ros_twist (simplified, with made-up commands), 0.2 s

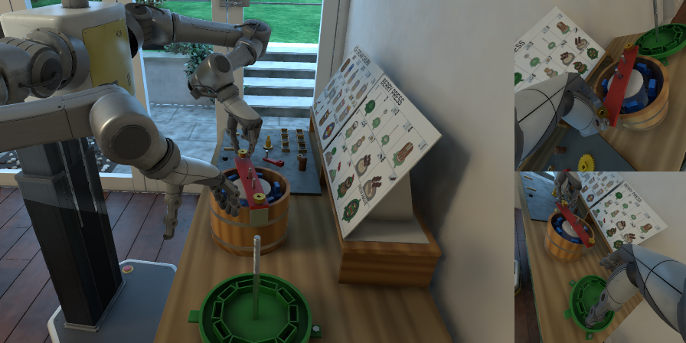R 461 -409 1056, 0 0 -100, 68 73 0, 104, tips 9 -10 133, 25 112 135, 6 113 135, -11 113 131. L 475 -14 995, -1 -2 -100, -91 42 0, 11, tips 15 -32 134, 17 -68 135, 7 -49 68, -11 -46 60. Base. Camera 637 -931 1463, -11 86 -50, 99 14 2

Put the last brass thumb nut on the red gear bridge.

right_twist: {linear: {x: 0.000, y: 0.000, z: 0.000}, angular: {x: 0.00, y: 0.00, z: 0.00}}
right_gripper: {position: 0.104}
right_thumb: {thumb_x: 0.000, thumb_y: 0.000, thumb_z: 0.000}
right_index: {index_x: 0.000, index_y: 0.000, index_z: 0.000}
right_middle: {middle_x: 0.000, middle_y: 0.000, middle_z: 0.000}
right_ring: {ring_x: 0.000, ring_y: 0.000, ring_z: 0.000}
left_twist: {linear: {x: 0.000, y: -0.001, z: -0.008}, angular: {x: 0.00, y: 0.00, z: 0.00}}
left_gripper: {position: 0.005}
left_thumb: {thumb_x: 0.000, thumb_y: 0.074, thumb_z: 0.022}
left_index: {index_x: -0.005, index_y: -0.068, index_z: 0.023}
left_middle: {middle_x: 0.000, middle_y: 0.000, middle_z: 0.000}
left_ring: {ring_x: 0.000, ring_y: 0.000, ring_z: 0.000}
cmd_vel: {linear: {x: 0.000, y: 0.000}, angular: {z: 0.00}}
